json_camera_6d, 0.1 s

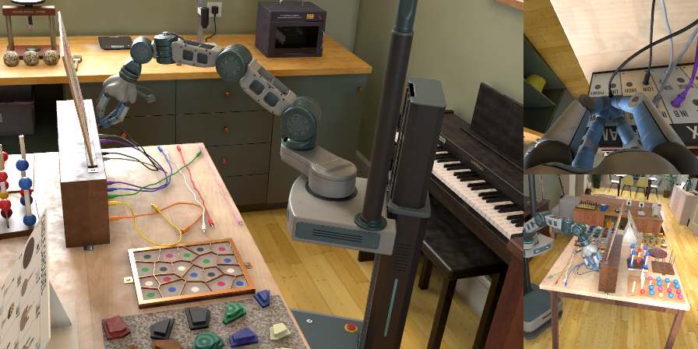R -502 -173 1990, -53 79 31, -47 4 -88, 0, tips 0 -10 159, 13 0 159, 0 7 157, -11 0 160. Base. Camera 925, 7 -89 -45
{"arm": {"position": [-0.502, -0.173, 1.990], "rotation": [0.710, 0.612, -0.348, -0.467, 0.040, -0.883], "gripper": 0.000, "thumb": [0.000, -0.010, 0.159], "index": [0.013, 0.000, 0.159], "middle": [0.000, 0.007, 0.157], "ring": [-0.011, 0.000, 0.160]}, "base": [0.000, 0.000, 0.000]}

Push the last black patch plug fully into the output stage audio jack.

{"arm": {"position": [-0.503, -0.173, 1.989], "rotation": [0.709, 0.614, -0.348, -0.467, 0.039, -0.884], "gripper": 0.000, "thumb": [0.000, 0.008, 0.148], "index": [-0.012, 0.000, 0.144], "middle": [0.000, -0.014, 0.144], "ring": [0.016, 0.000, 0.143]}, "base": [0.000, 0.000, 0.000]}
